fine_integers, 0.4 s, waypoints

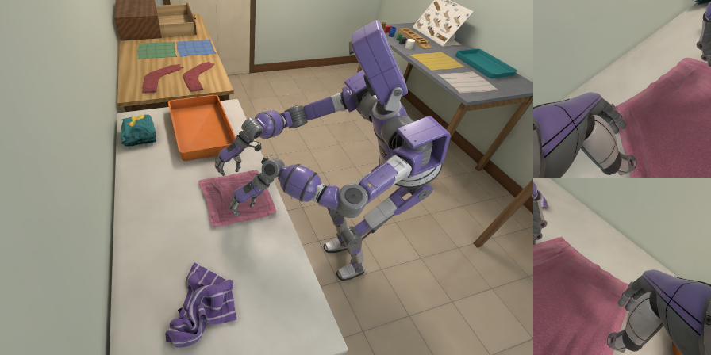R 694 -124 63, 0 0 -100, 100 6 0, 47, tips 16 16 125, 21 77 125, 4 78 125, -13 78 121. L 681 86 62, 0 0 -100, -100 -6 0, 46, tips 15 -16 124, 21 -78 125, 4 -78 125, -12 -78 122. Base. Camera 867 860 1034, -23 -66 -71, -96 28 5
69433,-12425,6259,21548,22861,8,4653,1551,1596,12459,2087,7732,12546,395,7767,12507,-1274,7827,12129,68137,8586,6162,22814,-21579,10,4632,1501,-1639,12408,2117,-7778,12542,376,-7764,12537,-1241,-7813,12206,0,0,0

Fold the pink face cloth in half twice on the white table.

69504,-12480,2001,21550,22845,17,4633,1543,1612,12456,2085,7753,12547,393,7805,12508,-1277,7807,12126,68233,8508,1836,22798,-21611,28,4621,1516,-1615,12409,2113,-7800,12544,372,-7743,12538,-1246,-7863,12202,8,0,0
